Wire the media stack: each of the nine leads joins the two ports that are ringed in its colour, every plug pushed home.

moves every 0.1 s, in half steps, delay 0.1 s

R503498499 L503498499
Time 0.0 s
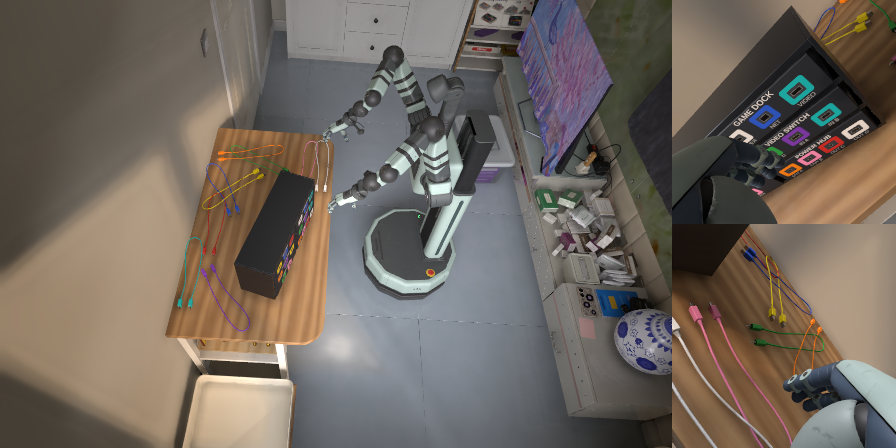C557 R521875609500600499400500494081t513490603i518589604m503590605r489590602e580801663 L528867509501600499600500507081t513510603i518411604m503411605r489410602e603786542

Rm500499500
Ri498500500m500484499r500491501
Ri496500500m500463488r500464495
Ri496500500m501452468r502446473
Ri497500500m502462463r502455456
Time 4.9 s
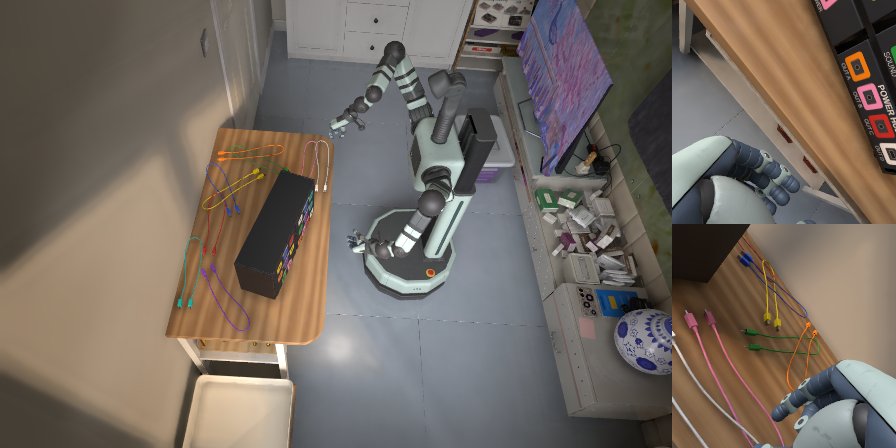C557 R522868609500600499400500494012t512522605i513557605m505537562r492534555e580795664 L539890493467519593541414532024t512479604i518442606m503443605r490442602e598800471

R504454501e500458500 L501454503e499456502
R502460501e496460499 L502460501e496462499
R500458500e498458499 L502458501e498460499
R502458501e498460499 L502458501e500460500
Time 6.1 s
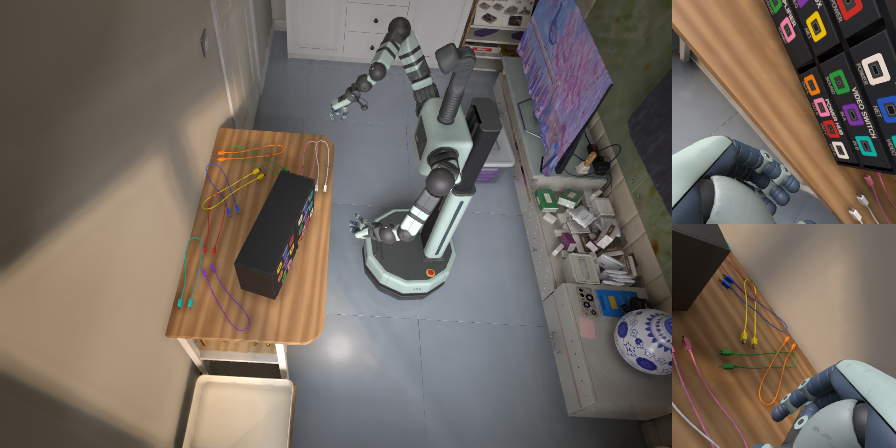C557 R522840609500600500400500494012t512522605i513557605m505537562r492534555e581768664 L539862493467519593541414532024t512479604i518442606m503443605r490442602e598773471

hold
hold
R502496501
hold
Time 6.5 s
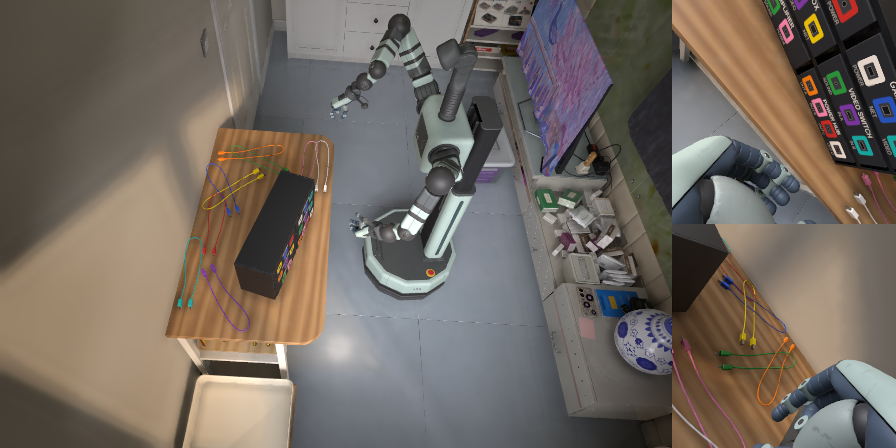C557 R522839609500600500400500494012t512522605i513557605m505537562r492534555e580765664 L539861493467519593540414532024t512479604i518442606m503443605r490442602e597771470

hold
R501500498496498499500
R497504492490494498500
R494510483483488495500
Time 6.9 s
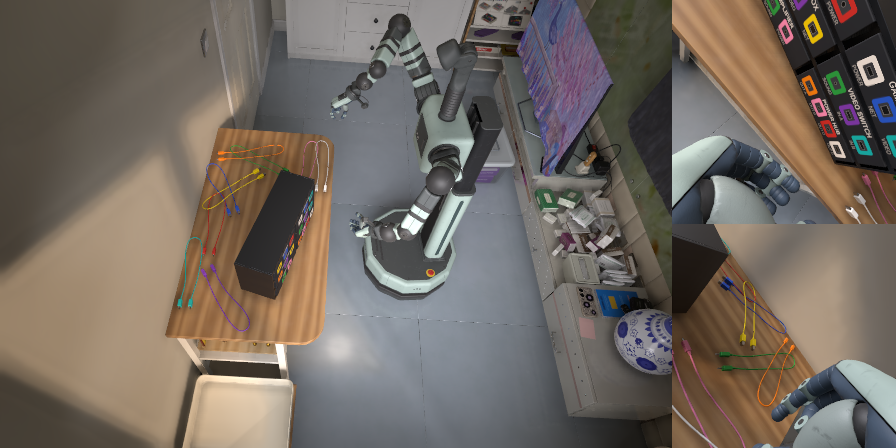C557 R522839609500600499400500493012t512522605i513557605m505537562r492534555e580766664 L539861493467519593541414532024t512479604i518442606m503443605r490442602e597771470

R493518475475486492500
R488532465465484490500
R485544457456486491500
R486558455453492494500
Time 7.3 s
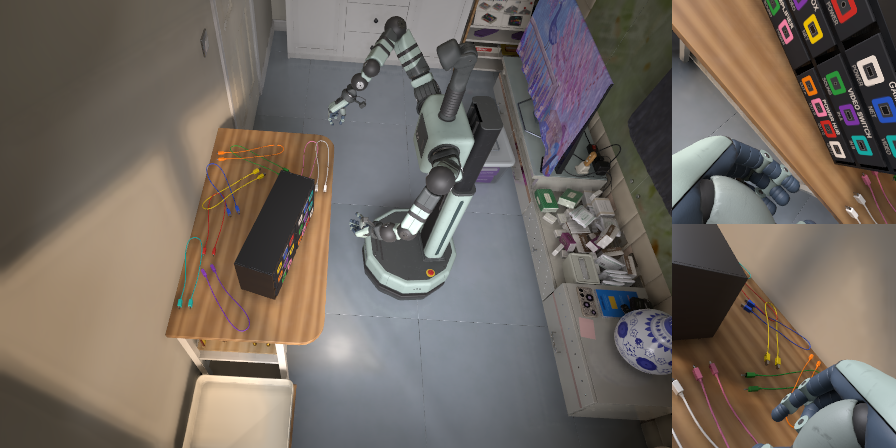C557 R520843602506598481402503483012t512522605i513557605m505537562r492534555e577774671 L539861493467519593541414532024t512479604i518442606m503443605r490442602e597771470

R486572454455498495500
R486586454457504495500
R488596454460510497500 L502498501
R491602458466516499500
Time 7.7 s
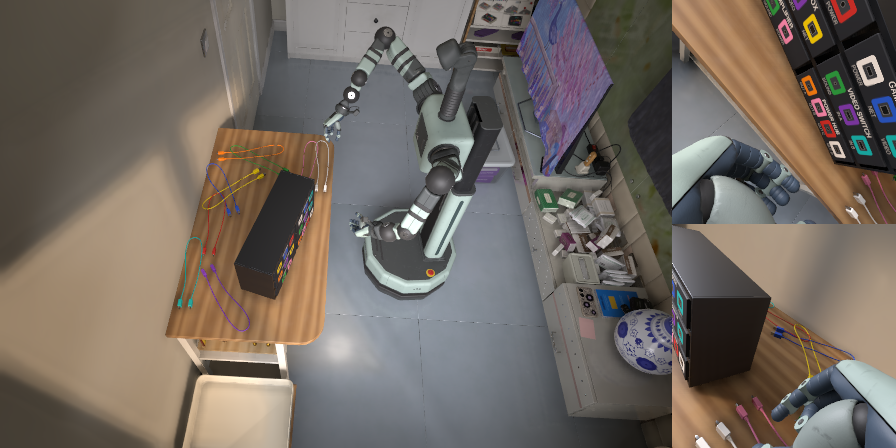C557 R516858591512586450402501479012t512522605i513557605m505537562r492534555e568790676 L539861493467519593541414532024t512479604i518442606m503443605r490442602e597771470

R493606463472518500500e456600486
R495610465477520499500
R496606468480522501500
R496598473485520500500
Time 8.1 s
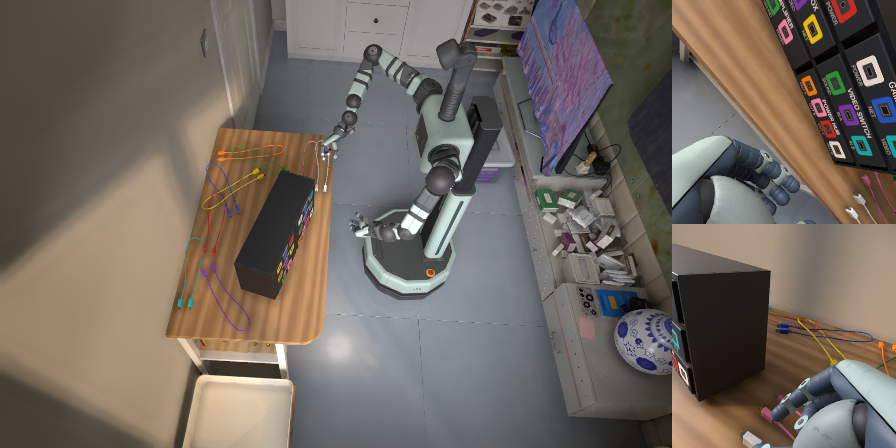C557 R513881582505573432400499492012t512522605i513557605m505537562r492534555e559811673 L539861493467519593541414532024t512479604i518442606m503443605r490442602e597771471

R498586478487516499500
R500564483492512499500
R502540490496508500500
R502520494
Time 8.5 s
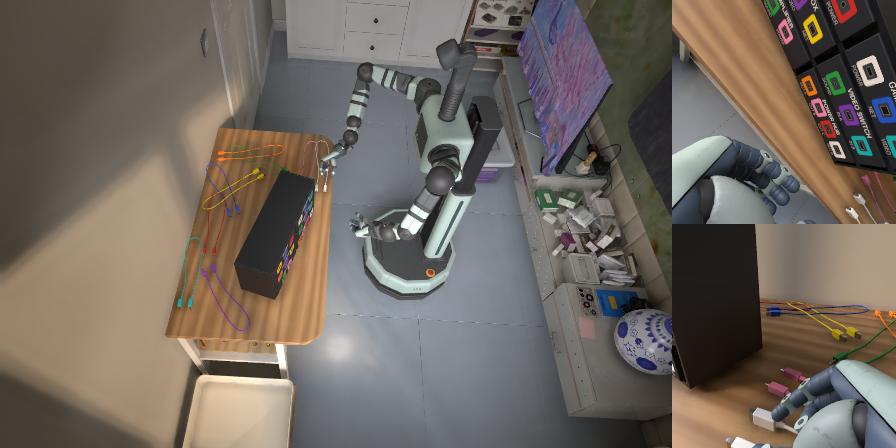C557 R512899577497566425400500504012t512522605i513557605m505537562r492534555e554827666 L539861493467519593541414532024t512479604i518442606m503443605r490442602e597771471

hold
hold
hold
hold
R498504495
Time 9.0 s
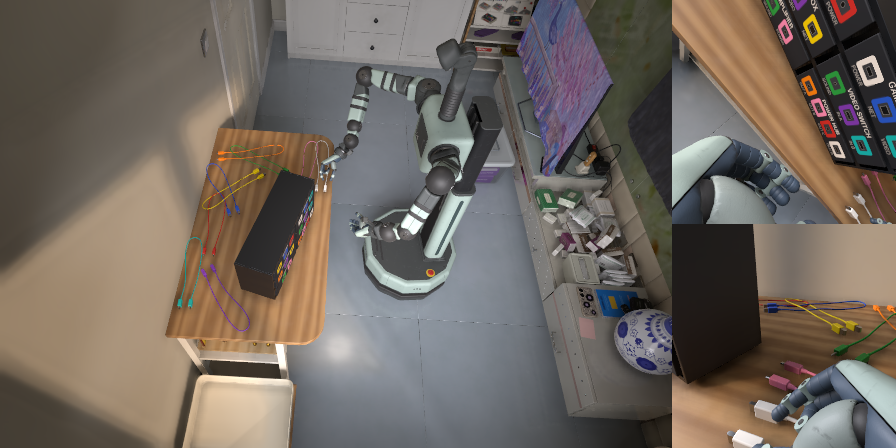C557 R512902576495566425400500506012t512522605i513557605m505537562r492534555e554830665 L539861493467519593541414532024t512479604i518442606m503443605r490442602e597771471

R493512486
R489520480500498500500
R489526478
R493530484500498500500
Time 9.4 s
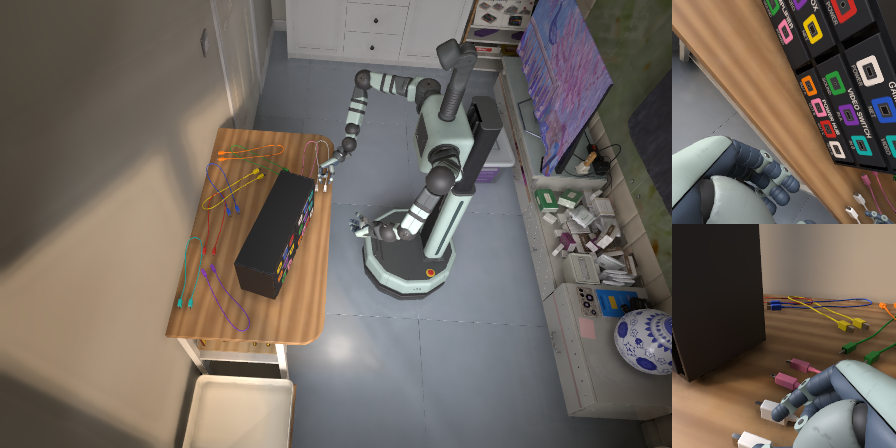C557 R509906572496566425400500505012t512522605i513557605m505537562r492534555e551833660 L539861493467519593541414532024t512479604i518442606m503443605r490442602e597771471

R498528495
R502522501
R502514501
R501510503
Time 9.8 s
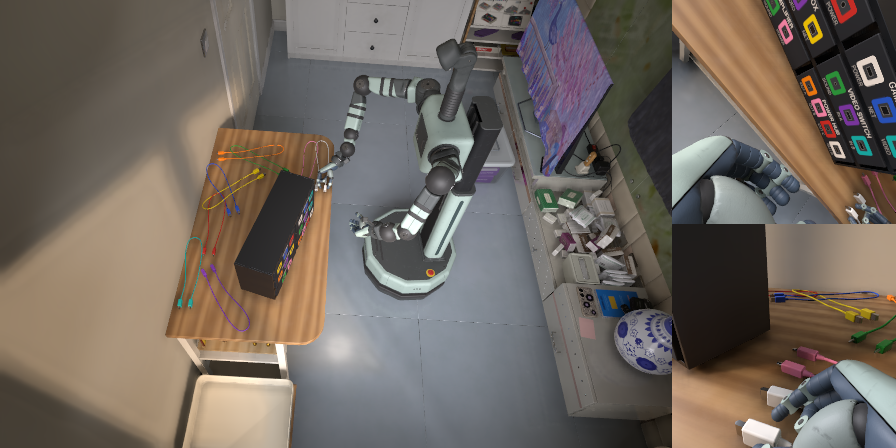C557 R509911571497566425400500504012t513522605i513557605m505537562r492534555e551836657 L539861493467519593541414532024t512479604i518442606m503443605r490442602e597771471

R501506503
Rt499500500
Ri499500500
hold
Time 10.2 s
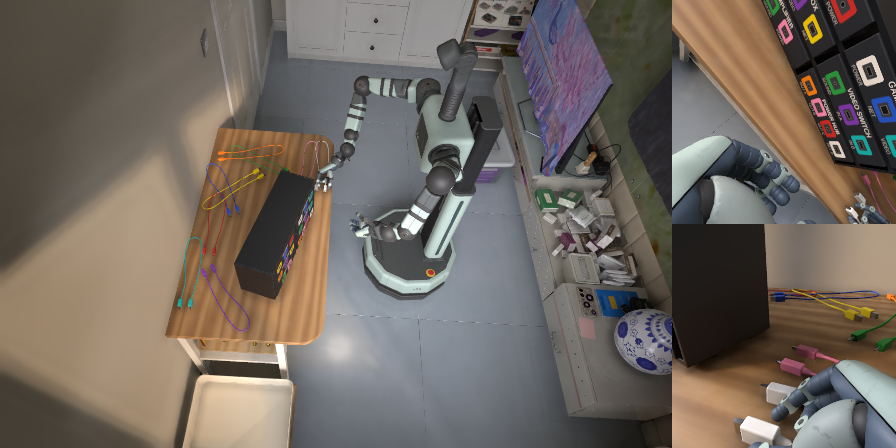C557 R508911571496565424400500504012t514522605i513557605m505537562r492534555e551836657 L539861493467519593541414532024t512479604i518442606m503443605r490442602e597771471

Rt498500499
Ri499501500
R504506501
Rt498500500
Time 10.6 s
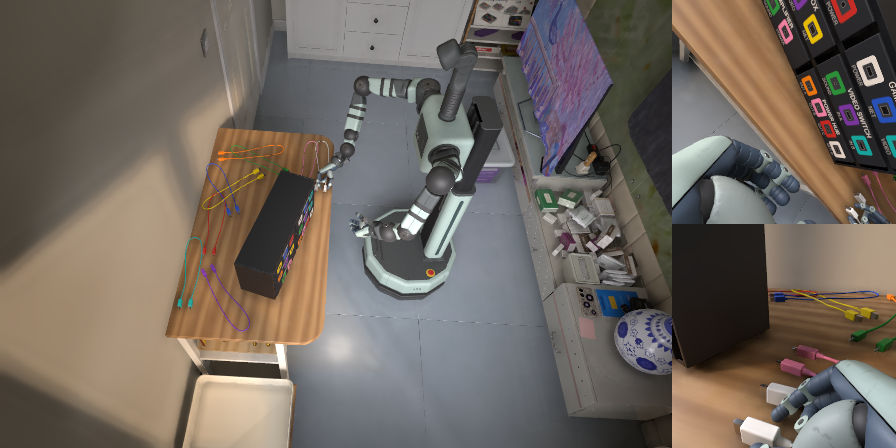C557 R508911571496565424400499504012t513521604i513556605m505537562r492534555e551837657 L539861493467519593541414532024t512479604i518442606m503443605r490442602e597771470

Rt498501500i499499500
R506504502t500508498i501492498m500500498r500500499
R509500504t501515496i502486496m500500497r500500497
R512498507t501516496i502485495
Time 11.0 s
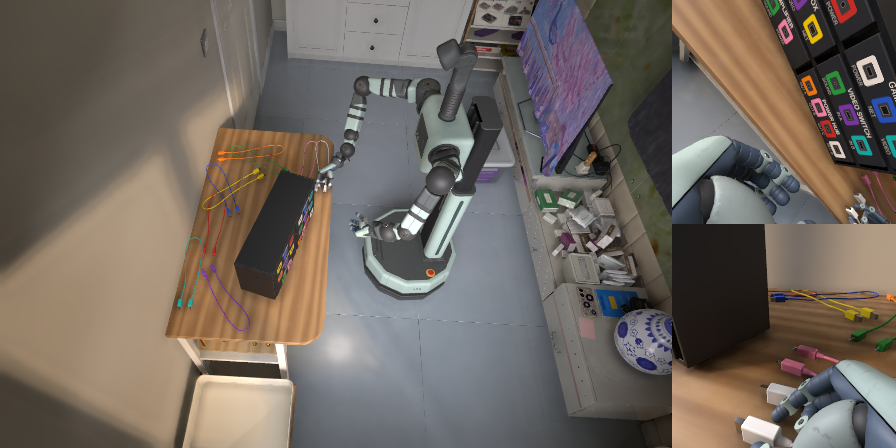C557 R509912571496565424400499504008t514524603i513553604m505537561r492534555e551837657 L539861493467519593541414532024t512479604i518442606m503443605r490442602e597771470

R509494506t500511497m500500497
Rt499504499i500496499m500500497r500500498
Rt499500500i500499500r500500498
Rt500501500m500500497r500500498
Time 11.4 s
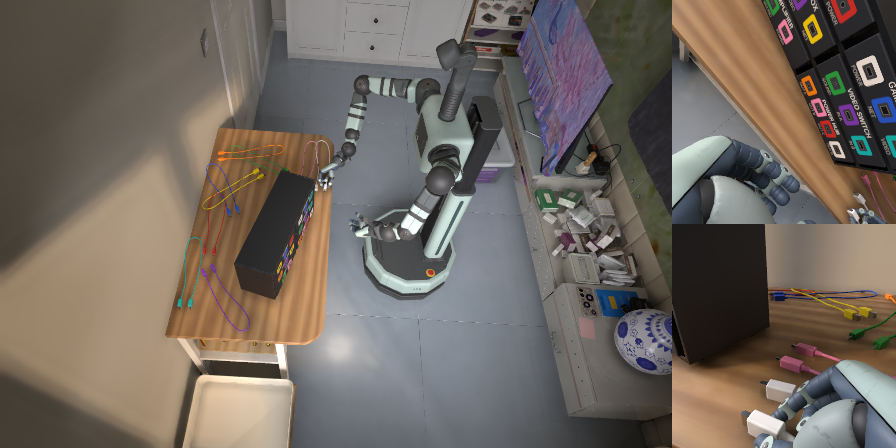C557 R510911572496566425400500504002t513529603i513550604m505537558r492534552e551836658 L539861493467519593541414532024t512479604i518442606m503443605r490442602e597771471

Rr500500498
Rm500500498r500501498
Rm500501498
Ri500497500
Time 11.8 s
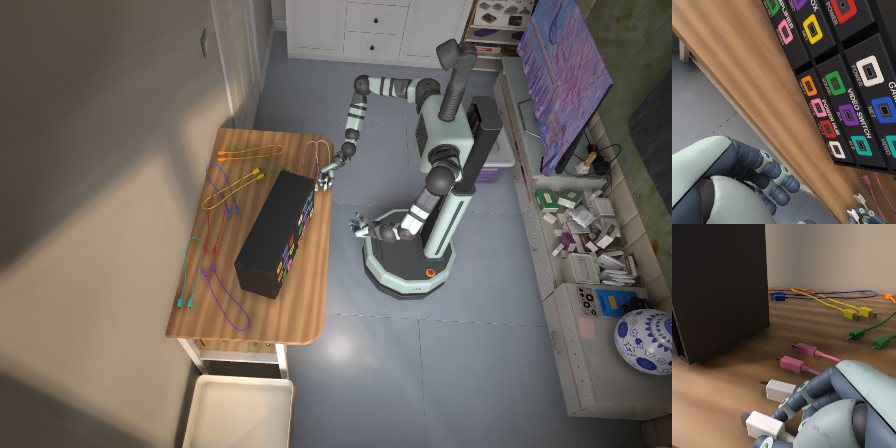C557 R510911572496566425400500504003t513528603i513550604m506537555r492535550e551836658 L539861493467519593541414532024t512479604i518442606m503443605r490442602e597771471

R501496503r500501499
R501492503t500503500e504504506
R502482501i501496499e503492510
R504472501t500504499m500500501e501486509
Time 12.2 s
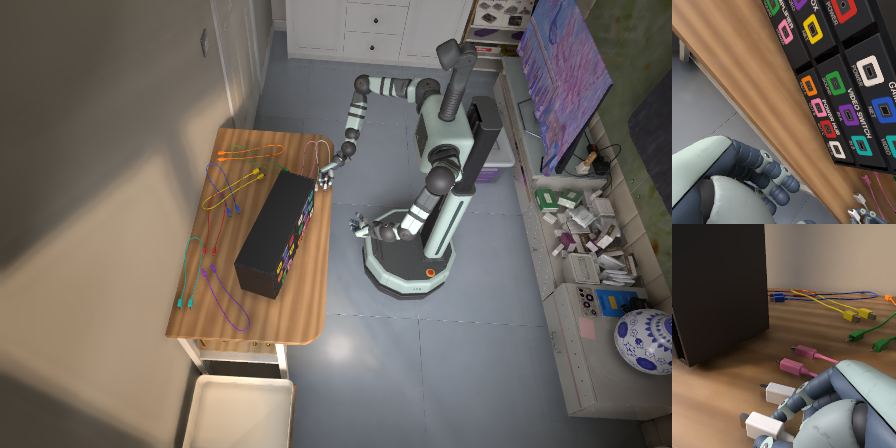C557 R510909572497566425400500504003t513528604i513550605m506538554r492536548e552835659 L539861493467519593541414532024t512479604i518442606m503443605r490442602e597771471

R501462503e500476511
R501456503t500505499i500496499
R502462501
R502474501i500495499
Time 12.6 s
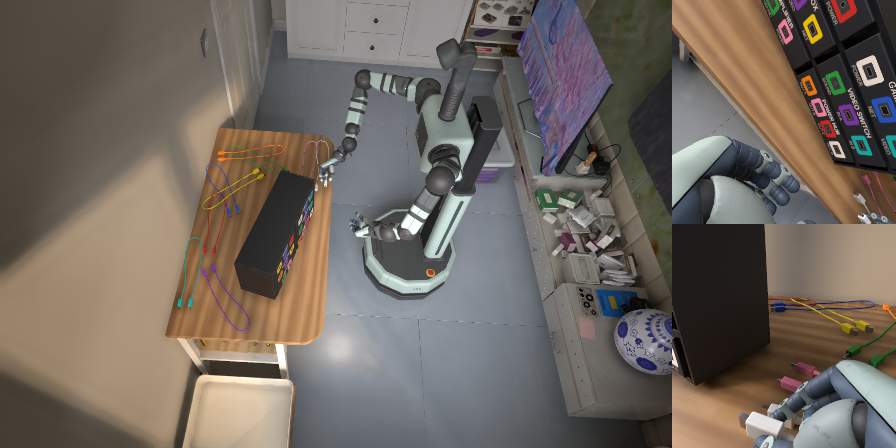C557 R510902572496566425400500504003t513529604i513550605m506538555r492536548e552831661 L539861493468519593541414532024t512479604i518442606m503443605r490442602e597771470

R501486503t501504499
Ri501494498
hold
hold
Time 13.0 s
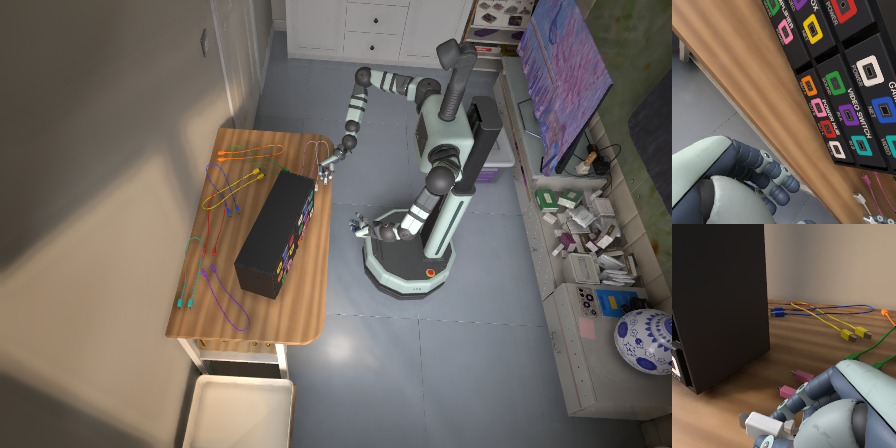C557 R510899572496566425400500504002t513528604i513549605m506538555r492536548e552829662 L539861493467519593541414532024t512479604i518442606m503443605r490442602e597771470

hold
R501494496494504498500
R502486490490510494500
R503476482483516489500
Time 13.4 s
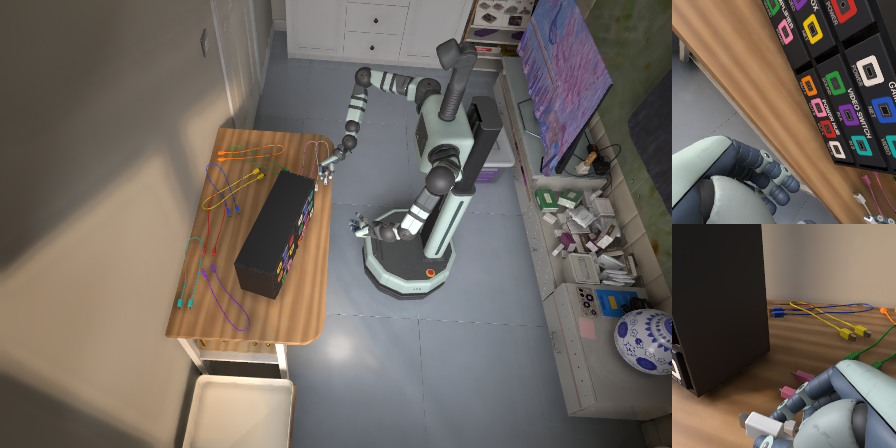C557 R510899571496564423400501507003t513528604i513549605m506538555r492536548e552829662 L539861493467519593541414532024t512479604i518442606m503443605r490442602e597771470

R502470475476522484500
R505466467469528481500
R506464459463532479500
R507466455460534477500
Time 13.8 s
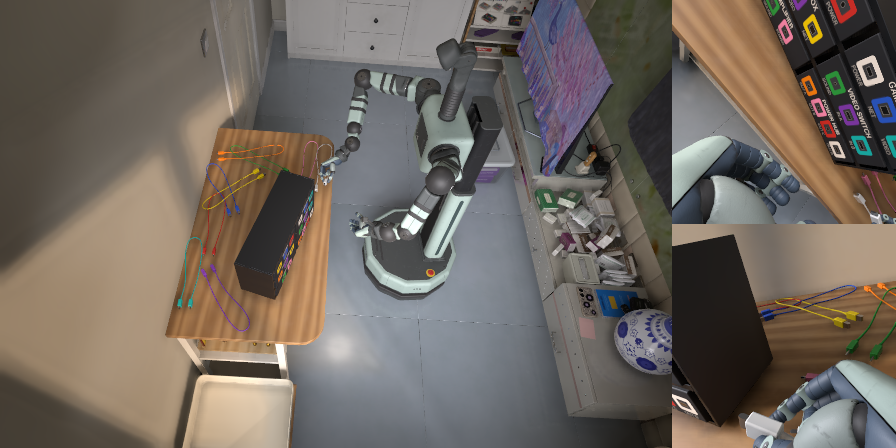C557 R510892564488548413404517523003t513528604i513549605m506538555r492536548e551830661 L539861493467519593541414532024t512479604i518442606m503443605r490442602e597771470

R508472454462532476500
R510480454462532476500
R510486454461532478500
R511490452461534478500
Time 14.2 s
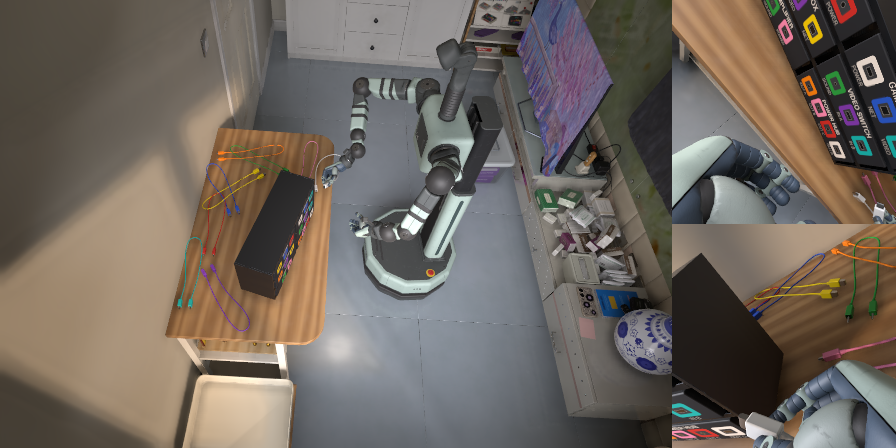C557 R511885552470522407419546537003t513528604i513549605m506538555r492536548e550839652 L539861493467519593541414532024t512479604i518442606m503443605r490442602e597771470

R509494452462534476500
R509502452462534476500
R507508455462534476500
R507512455461532478500
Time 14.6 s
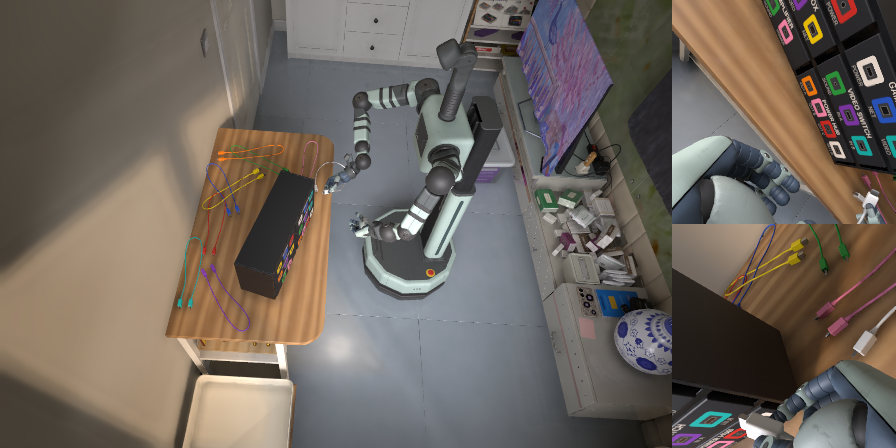C557 R512885543452506412437567539003t513528604i513549605m506538555r492536548e550848644 L539861493467519593541414532024t512479604i518442606m503443605r490442602e597771470

R506516457461532478500
R503522460462534476500
R501528461462534476500
R497530464462532476500
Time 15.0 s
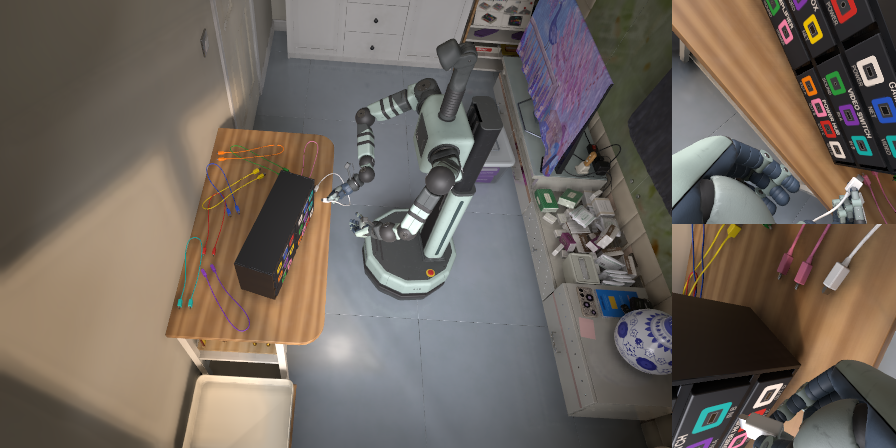C557 R512889534431493428460587530003t513528604i513549605m506538555r492536548e554858630 L539861493467519593541414532024t512479604i518442606m503443605r490442602e597771471

R496534468462534476500
R491538475463532479500
R489538478465530479500
R489534485471526482500
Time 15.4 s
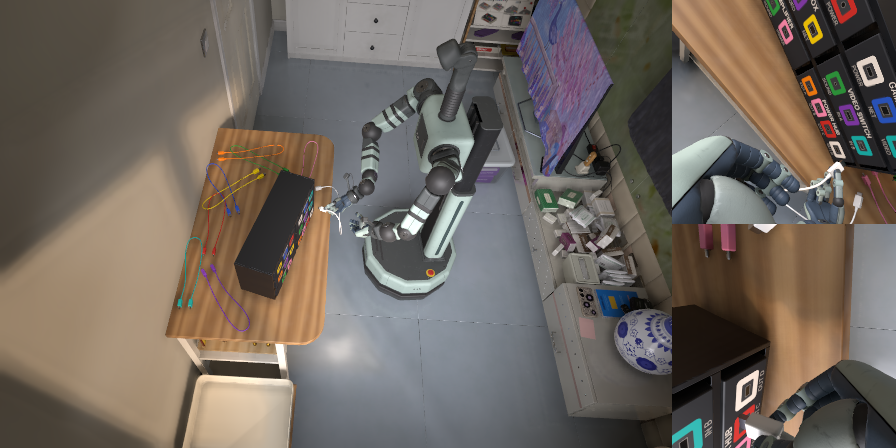C557 R508898527413489452483598508003t513528604i513549605m506538555r492536548e564869614 L539861493467519593541414532024t512479604i518442606m503443605r490442602e597771471

R489528489476522484500
R491520494483514489500
R496512499490508494500
R500506500
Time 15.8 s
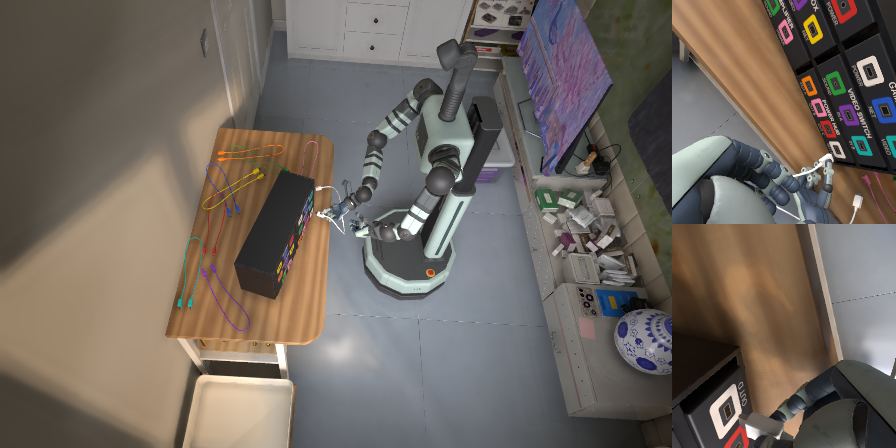C557 R506903526407491464492600496003t513528604i513549605m506538555r492536548e568872609 L539861493467519593541414532024t512479604i518442606m503443605r490442602e597771471

hold
hold
hold
hold
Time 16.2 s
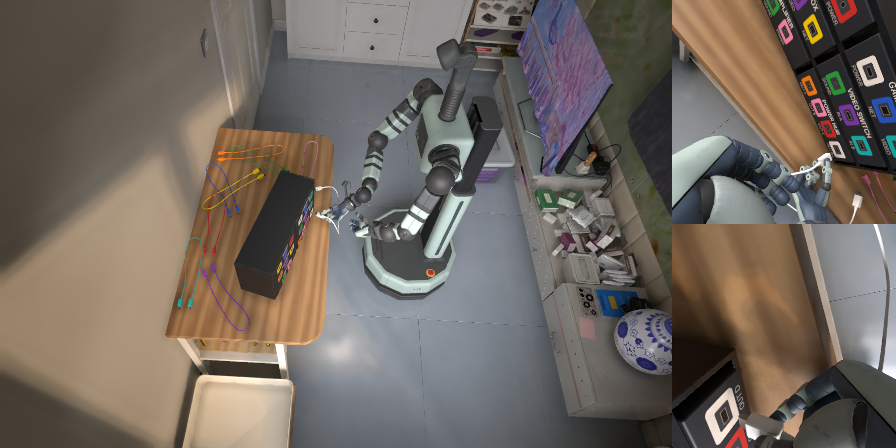C557 R506904526407491465492600495003t513528604i513549605m506538555r492536548e569872609 L539861493468519593541414532024t512479604i518442606m503443605r490442602e597771471

hold
R501496503
hold
R501496503
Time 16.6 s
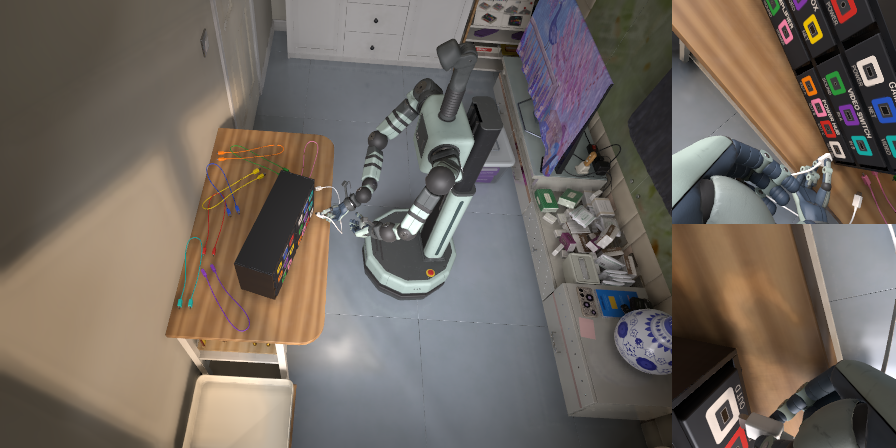C557 R506904526407491465492600495003t513528604i513549605m506538555r492536548e569872609 L539861493467519593541414532024t512479604i518442606m503443605r490442602e597771471

hold
hold
hold
hold
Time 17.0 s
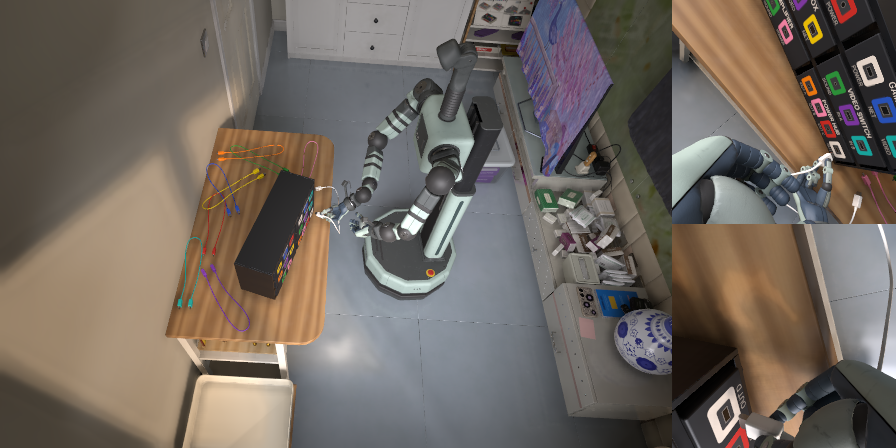C557 R506903526407491465492600495003t513528604i513549605m506538555r492536548e569872609 L539861493467519593541414532024t512479604i518442606m503443605r490442602e597771471

hold
hold
hold
hold
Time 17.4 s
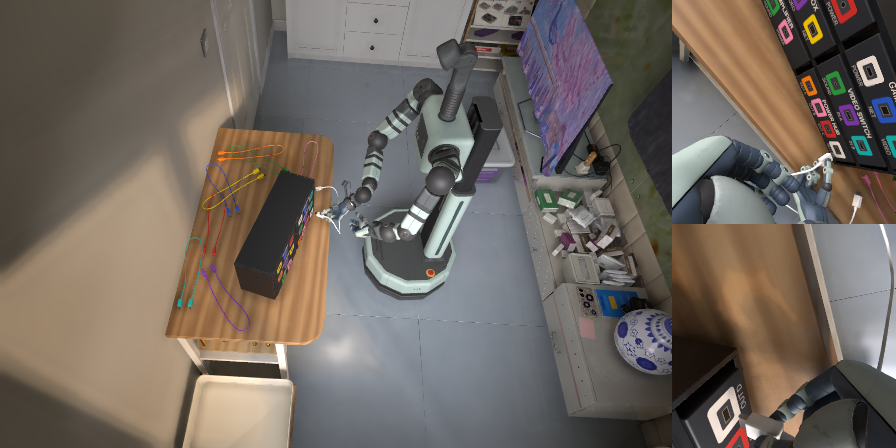C557 R506903526407491465492600495003t513528604i513549605m506538555r492536548e569872609 L539861493467519593541414532024t512479604i518442606m503443605r490442602e597771471

hold
R494498504499494497500
R486496507499490493500
R485498509499492493500
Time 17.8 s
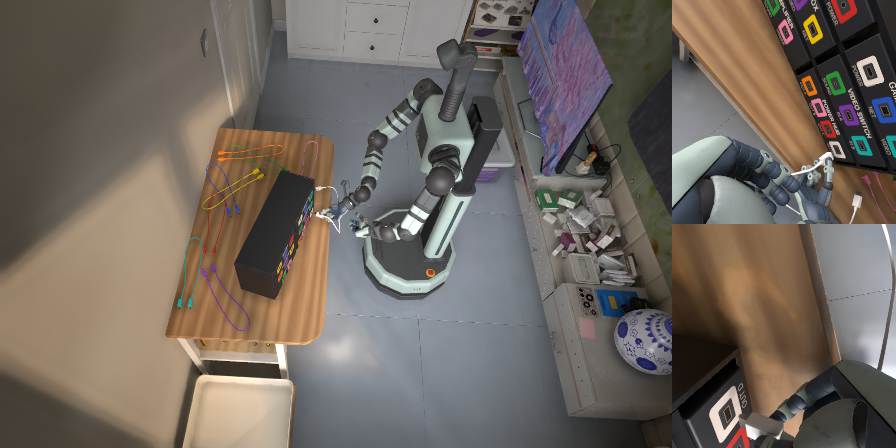C557 R504903526408493462495600495003t513528604i513549605m506538555r492536548e569873611 L539861493467519593541414532024t512479604i518442606m503443605r490442602e597771471

R489498506
R491498505500498500500
R494496504
R496496505
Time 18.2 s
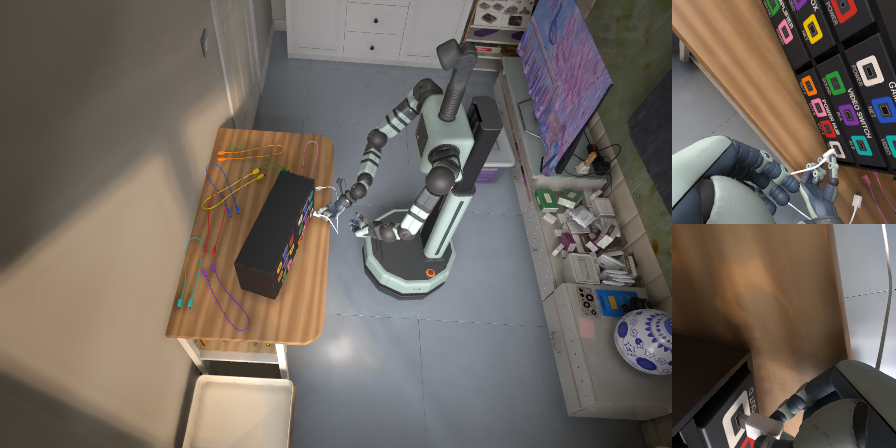C557 R502903527409495460496600495003t513528604i513549604m506538555r492536548e569873612 L539861493468519593541414532024t512479604i518442606m503443605r490442602e597771471

R494498504
R493498506
R491496507t501507498i501494498m500500499
Rt501509498i501492498r500500499
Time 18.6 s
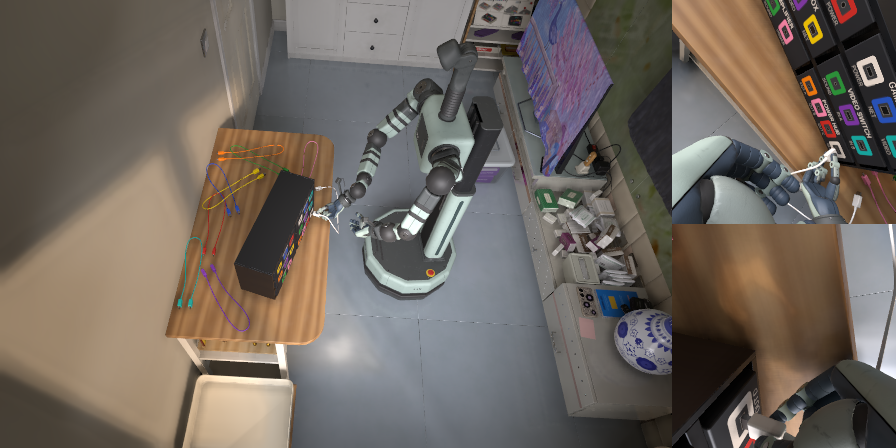C557 R501903527409495459496600495002t512528604i513549604m506538555r492536548e569873612 L539861493467519593541414532024t512479604i518442606m503443605r490442602e597771471

Rt501510497i501491497
Rt502511497i502489497m500500499
Rt502512496i502487495
hold
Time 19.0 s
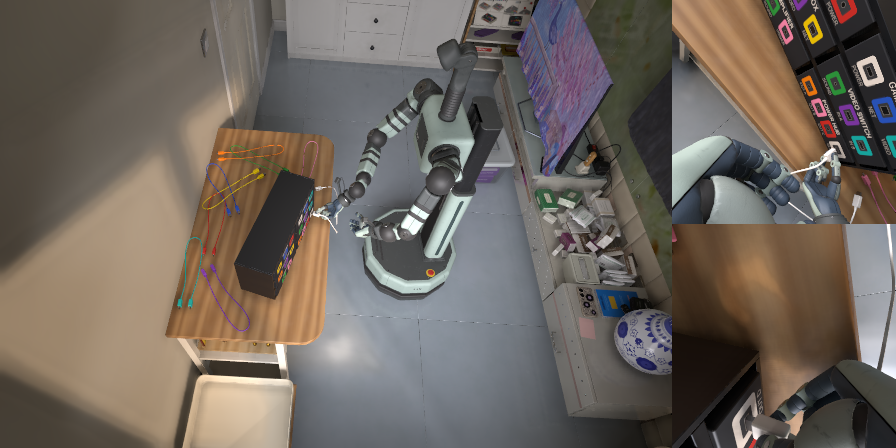C557 R501903528409495459496600494001t512530604i513549605m506538554r492536548e568873613 L539861493467519593541414532024t512479604i518442606m503443605r490442602e597771471

hold
R499498504495500502500r500501499
R499498504490500504500
R499498504490500504500
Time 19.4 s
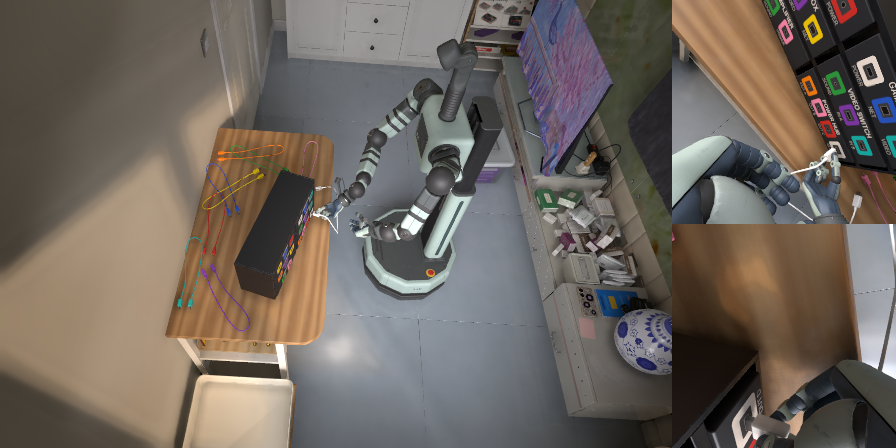C557 R501903528409493459496600492001t512530604i513549605m506538553r492536547e569873613 L539861493467519593541414532024t512479604i518442606m503443605r490442602e597771471

R498498506492502503500
hold
hold
R497496503503500499500
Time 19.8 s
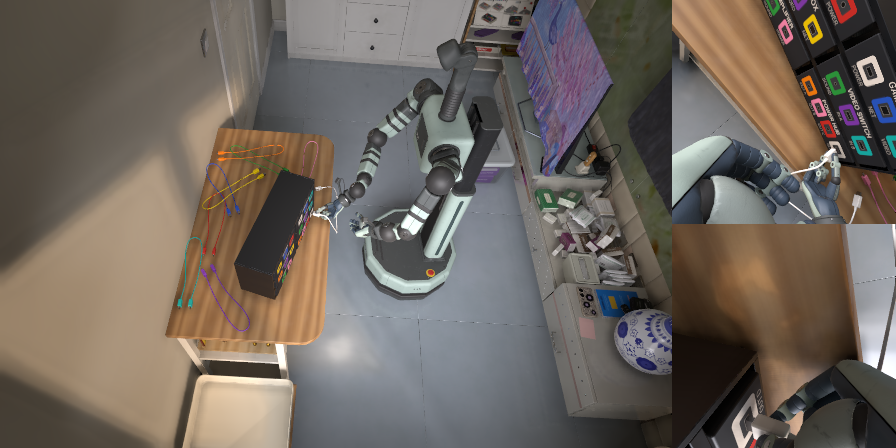C557 R501903528409489460494599488001t512530604i513549605m506538553r492537547e569874614 L539861493467519593541414532024t512479604i518442606m503443605r490442602e597771471

R497496503505500498500
hold
hold
R499496504
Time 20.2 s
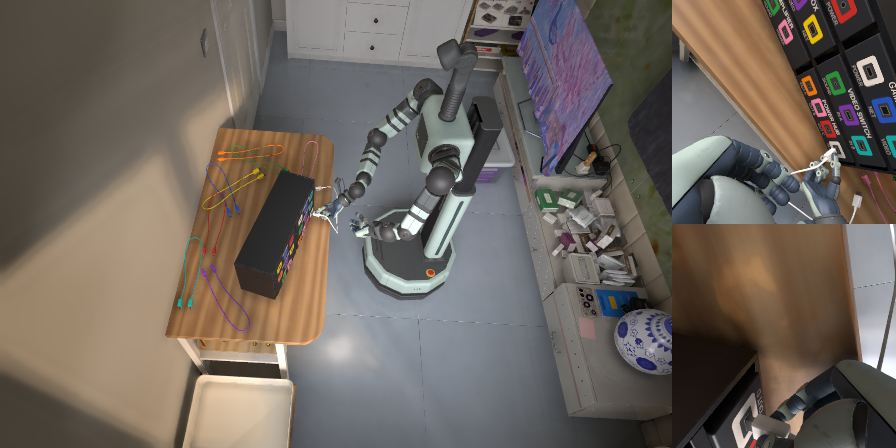C557 R501903528409492459495599490001t512530604i513549605m506538553r492537547e569873614 L539861493467519593541414532024t512479604i518442606m503443605r490442602e597771471

R501496503
R506496500
R512496498
R512496496t501511496i502489496m500500499
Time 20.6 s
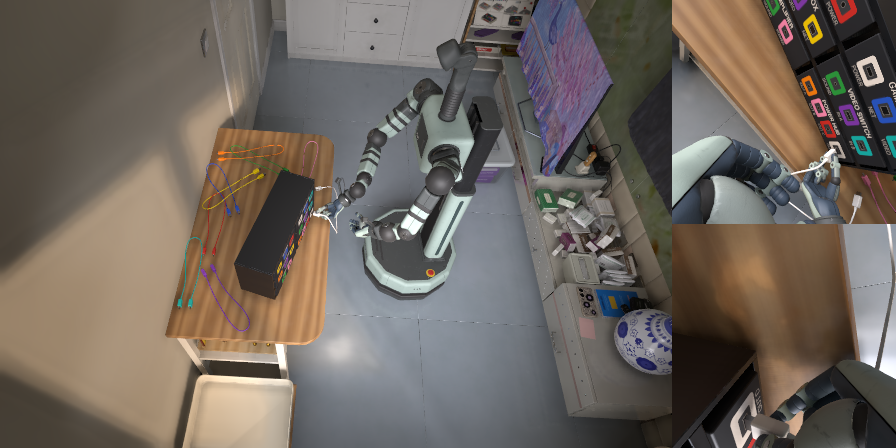C557 R502903527409492460495599490001t513530604i513549605m506538553r492537547e569873614 L539861493468519593541414532024t512479604i518442606m503443605r490442602e597771471

R512498498t501506498i501493498
Rt501505499i501495499m499500500r500499501
Rm500500501
Ri501494498
